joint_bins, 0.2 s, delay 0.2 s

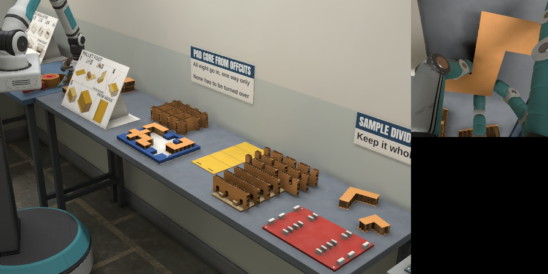R joints -53 42 109 0 28 -13, 356 399 45, 0 0 -100, 40 91 0, 40, tips 0 -27 147, 106 -35 135, 17 22 147, -17 23 147, -110 -35 132. Torso joints 752. Base. Camera 209 -2419 976, 26 88 -41, 96 -29 0

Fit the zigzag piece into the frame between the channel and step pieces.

130 107 131 128 146 129 59 128 128 128 128 128 128 128 128 128 128 128 128 128 128 128 128 128 128 128
